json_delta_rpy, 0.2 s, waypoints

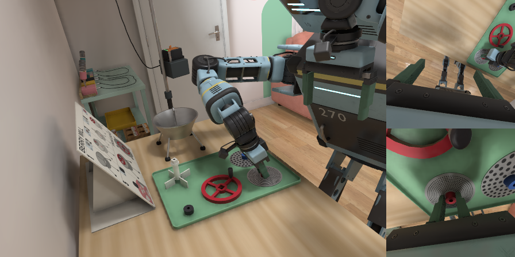R 388 -107 884, -33 11 -94, -31 -95 0, 23. L 414 124 1185, 0 0 -100, 0 -100 0, 110. Base. Camera 933 425 1442, -45 -77 -45, -82 56 -14

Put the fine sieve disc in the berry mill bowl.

{"right": {"position": {"x": 3.1, "y": -11.0, "z": 56.8}, "rotation": {"roll": -0.4, "pitch": 0.3, "yaw": -4.9}, "grip": 0.00}, "base": {"forward": 0.4, "left": 0.5, "turn_left": 0.0}}
